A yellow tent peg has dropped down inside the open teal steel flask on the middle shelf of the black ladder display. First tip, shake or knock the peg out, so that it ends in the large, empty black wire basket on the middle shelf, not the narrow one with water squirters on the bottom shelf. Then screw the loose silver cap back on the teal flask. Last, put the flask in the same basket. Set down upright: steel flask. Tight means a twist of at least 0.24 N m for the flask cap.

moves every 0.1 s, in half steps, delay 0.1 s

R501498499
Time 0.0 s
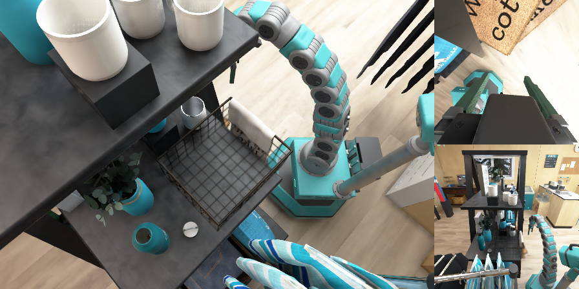C568 R521738424500600500502500600080e572671394

R503494500
R501482501e500482500
R500466500e500464500
R501452499e500456500
R503444500e500458500
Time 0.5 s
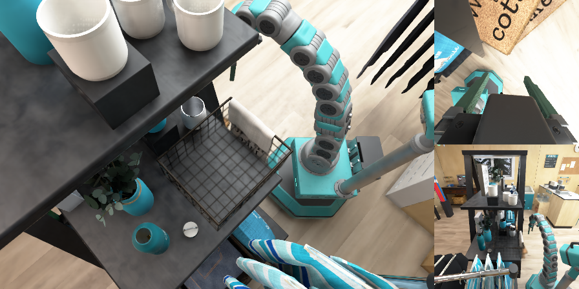C568 R521732424500600500502500600080e572667394

R501452501e499460501
R500460500e500460500
R501460499e500458500
R501456499e500458500
R500462500e500460500
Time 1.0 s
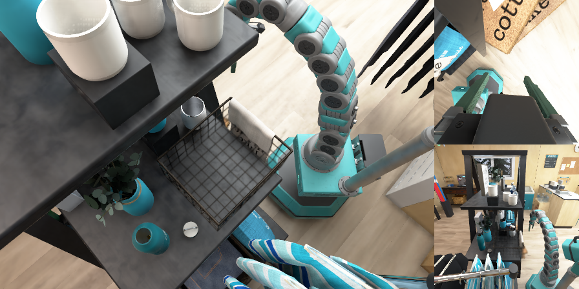C568 R521720424500600500502500600080e572656394

R501476501e501466499
R503490500
hold
hold
hold
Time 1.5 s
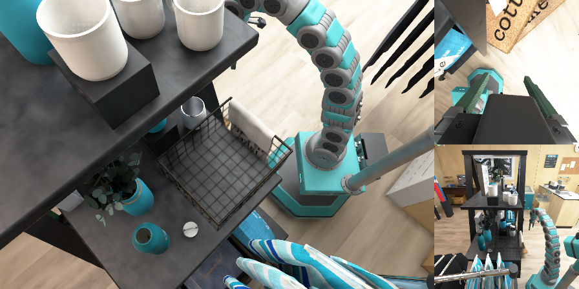C568 R521716424500600500502500600080e572649394

hold
R504490490501502501500
R504480479503504506500
R506464460503508508500
R509452446504512510500
R509436429506516514500
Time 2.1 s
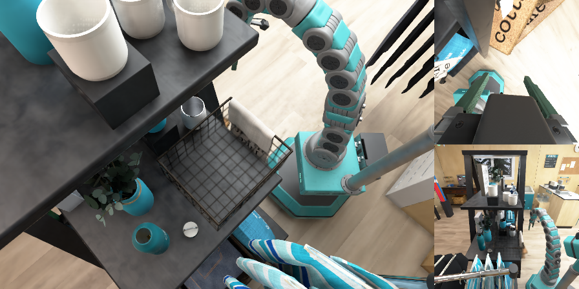C568 R521712420497600502505498600080e576646389

R510426417504518518500
R511426412501516518500
R510430408499512518460
R507442402499504516500
R506452395497496511500
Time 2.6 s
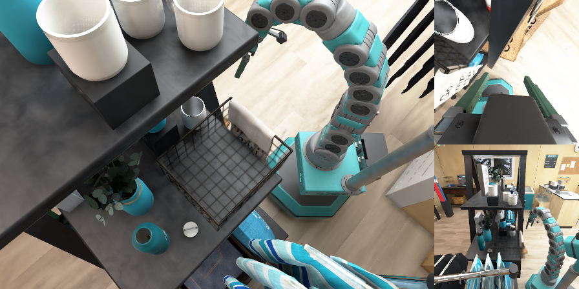C568 R524693397481598507520497598080e591639371

R503468390497484508500
R499482385497474506500
R497488381497468503500
R499492380496464501500
R499494380497464500500
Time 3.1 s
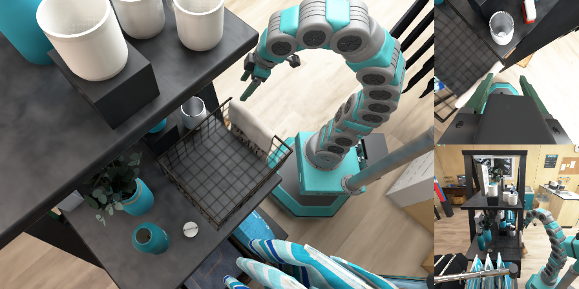C568 R524685366473596503504499600055e599637356

R496494380499464501500
R494494378497464503500
R496494380496464504500
R496496383494464508500
R494498387492464514500
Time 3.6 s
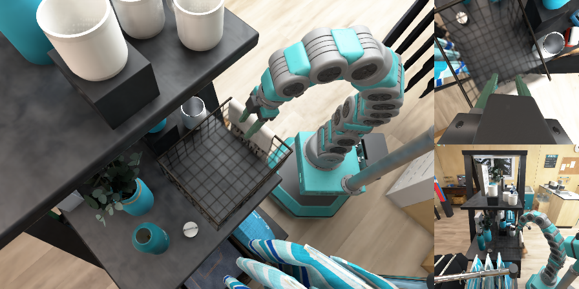C568 R523683332472596493471499596040e598638345

R494500393489466520500
R496502397484470524500e542512472
R496502402482472527500
R496502411480474528500e541510499
R496500419482476524500e531508511
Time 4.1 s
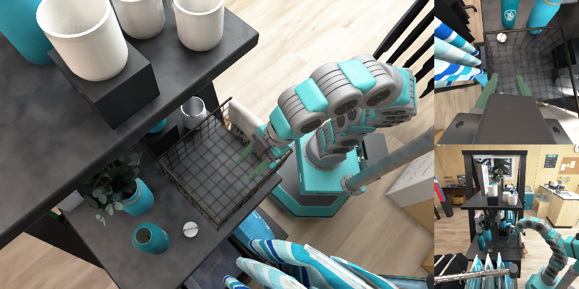C568 R522684302459587473445500583040e606640338

R499502431483478520500
R499502448487484516500
R499498467492490511500
R499498484
R501500496497498503500
